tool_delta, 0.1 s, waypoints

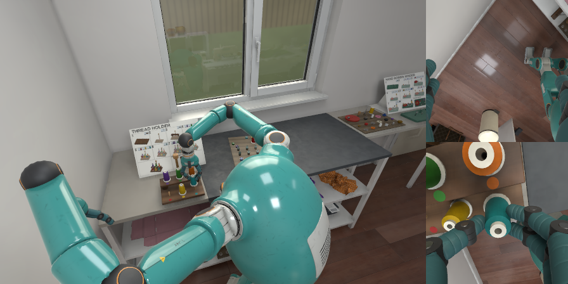R -152 779 837, 2 100 0, 100 -2 9, 21, tips 0 -20 145, 12 18 146, -12 18 147. L -383 533 340, 0 100 0, 60 0 80, 126, tips 0 75 145, 12 -74 147, -12 -74 147. Base. Camera 892, -3 56 83, 100 6 0

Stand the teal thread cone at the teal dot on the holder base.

R501501500500501501486t500516494i500488496m500487496 L500500500500500500500 B500500500
